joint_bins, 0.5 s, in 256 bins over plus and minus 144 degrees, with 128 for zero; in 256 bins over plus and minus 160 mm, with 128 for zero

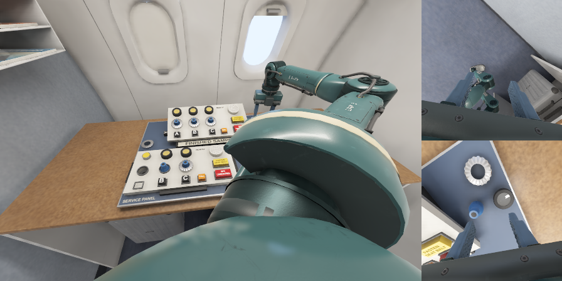R joints 84 112 -88 79 -87 88 31, 193 -704 107, 0 1 -100, -90 -43 0, 58. L joints 90 110 -71 130 -77 105 88, 239 438 196, 0 0 -100, 92 -40 0, 60. Torso joints 362. Base. Head -57 42. Camera 75 -70 477, 41 -62 -67, -83 -55 0

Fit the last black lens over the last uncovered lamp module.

127 127 125 122 129 125 123 134 128 128 128 128 128 128 128 139 128 128 128 128 128 128
